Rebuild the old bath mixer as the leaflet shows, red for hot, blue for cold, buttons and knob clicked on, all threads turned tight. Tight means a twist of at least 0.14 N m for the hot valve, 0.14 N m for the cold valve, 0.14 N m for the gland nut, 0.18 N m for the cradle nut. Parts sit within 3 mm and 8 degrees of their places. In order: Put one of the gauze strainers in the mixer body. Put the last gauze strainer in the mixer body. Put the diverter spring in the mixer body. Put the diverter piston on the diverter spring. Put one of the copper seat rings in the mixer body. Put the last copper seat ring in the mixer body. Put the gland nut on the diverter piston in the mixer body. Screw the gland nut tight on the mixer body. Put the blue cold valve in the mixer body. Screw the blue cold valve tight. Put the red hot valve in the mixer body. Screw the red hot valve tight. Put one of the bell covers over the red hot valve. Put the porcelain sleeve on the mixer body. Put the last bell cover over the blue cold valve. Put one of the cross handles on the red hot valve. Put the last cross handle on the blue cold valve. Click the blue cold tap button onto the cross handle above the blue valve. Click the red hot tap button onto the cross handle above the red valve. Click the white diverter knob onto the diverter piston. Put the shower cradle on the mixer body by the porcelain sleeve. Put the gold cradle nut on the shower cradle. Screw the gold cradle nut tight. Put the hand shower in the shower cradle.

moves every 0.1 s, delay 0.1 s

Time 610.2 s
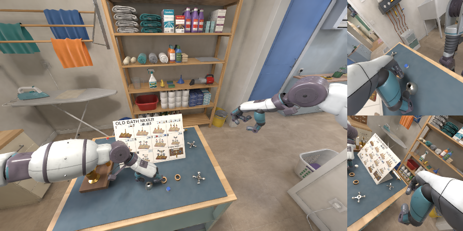C536 R584593353498600500441499581018t524531633i526585635m509555592e672543244 L467664324500600500400500503029t524476633i524408635m509446593e351570276

L498517493
L498523493
L499520498
L500515500
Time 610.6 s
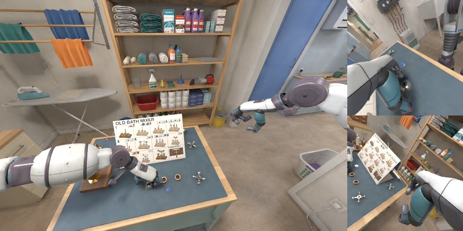C536 R584593353498600500441499581018t524531633i526585635m509555592e672543244 L467670322500600500400500503029t524476633i524408635m509446593e351573275

L500510500
L500505500
hold
hold
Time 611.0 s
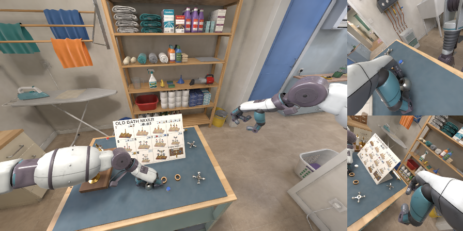C536 R584593353498600500441499581018t524531633i526585635m509555592e672543244 L467673322500600500400500503028t524476633i525408634m509446593e352575275

hold
L500501499t500499500i500501501
L500500499500501501500t500495500i500504501
Lt500492500i501508501
L499501500t500490500i501510501
Lt500490499i501510500
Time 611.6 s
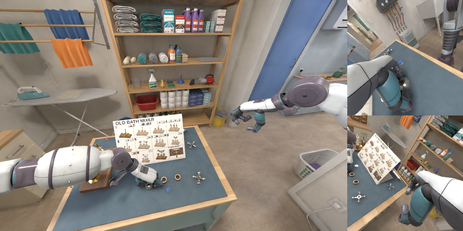C536 R584593353498600500441499581018t524531633i526585635m509555592e672543244 L467673322500600500400500504023t524472634i525412635m509446593e352575275

Lt500502499i500501499
Lt501499498i501503498m500500497
Lt501496497i501506497m500501496
Lt501494498
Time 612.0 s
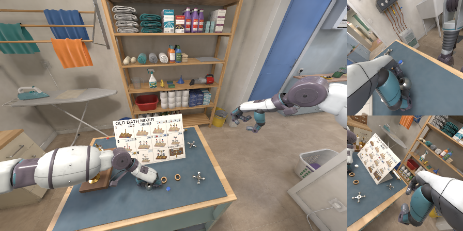C536 R584593353498600500441499581018t524531633i526585635m509555592e672543244 L467673322500600500400500504020t524471633i525415635m509446592e352575275

L500498500t500493498i501508498m500500496
L500494500m500500496e499494501
L499486500m500500496e497490499
L497477501m500500496e494486496
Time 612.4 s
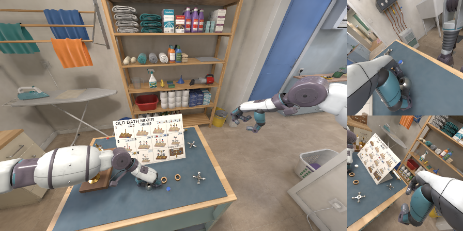C536 R584593353498600500441499581018t524531633i526585635m509555592e672543244 L467673322499600500400499504018t525470633i525415635m509446587e352574275

L488471501e489484490
L475468502500501500500m500500496e484481481
L463468503500502500500e480481473
L456468504500502500500m500499497e480481469
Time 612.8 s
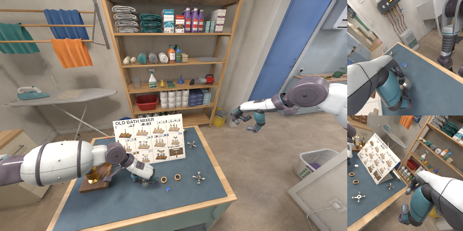C536 R584593353498600500441499581018t524531633i526585635m509555592e672543244 L462662322499600500400499505018t525470633i525415635m509446582e347568271

L453472503499502500500e481483468
L452473504499502500500e483484468
L451473505499502500500m500499499e485484470
L451474504499502501500
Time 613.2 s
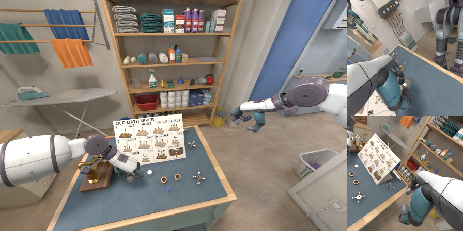C536 R584593353498600500441499581018t524531633i526585635m509555592e672543244 L444650324500600501400500508019t525470633i525415635m509445579e339561258

L451474504499502501500
L451472504499502501500
L450473504499502500500
L450474504499503500500e494487479
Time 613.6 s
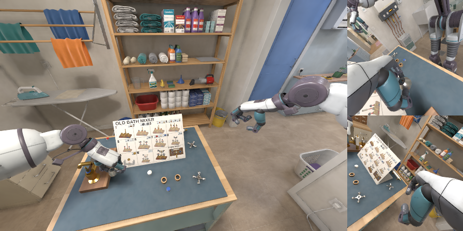C536 R584592353498600500441499581018t524531633i526585635m509555592e672543243 L424638326500600501401500510019t525470633i525415635m509445579e334556246

L450474505
L450475505499502501500
L452483504499502501500
L456493504499502501500
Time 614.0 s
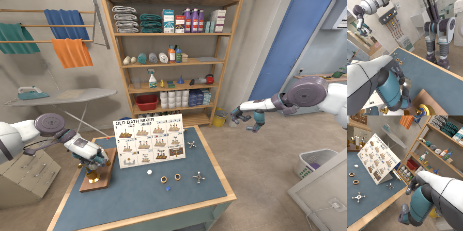C536 R584593354498600500441499581018t524531633i526585635m509555592e672543244 L404628328500600501401500513019t525470633i525415635m509445579e332552237

L467506503499502501500
L483517502
L495519501e500502503
L500514500e500500503
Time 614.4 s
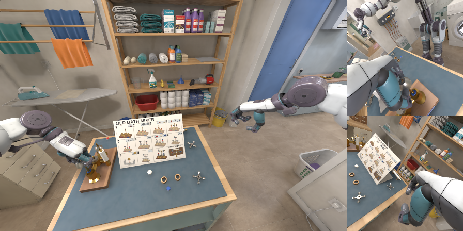C536 R584593354498600500441499581018t524531633i526585635m509555592e672543244 L391628329500600500401500516019t525470633i525415635m509445579e331552235

L501507500
hold
hold
hold
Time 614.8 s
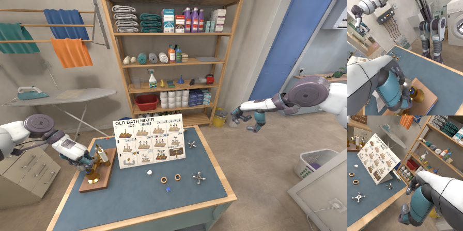C536 R584592353498600500441499581018t524531633i526585635m509555592e672543244 L390633328500600500401500516019t525470633i525415635m509445579e331552235

hold
L499502502
L499504504
L499506505
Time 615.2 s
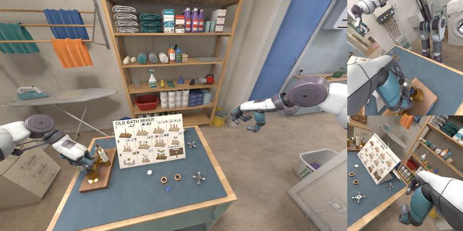C536 R584593353498600500441499581018t524531633i526585635m509555592e672543244 L390633329500600500401500516019t525470633i525415635m509445579e331552235

L500507505
L500511503
L500515501
L500517500
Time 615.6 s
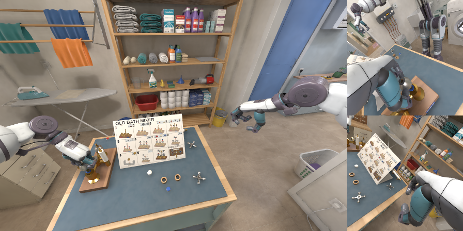C536 R584593353498600500441499581018t524531633i526585635m509555592e672543244 L390637330500600500401500516019t525470633i525415635m509445579e332553238

L500516500
L500512500
L500508499
L500504500
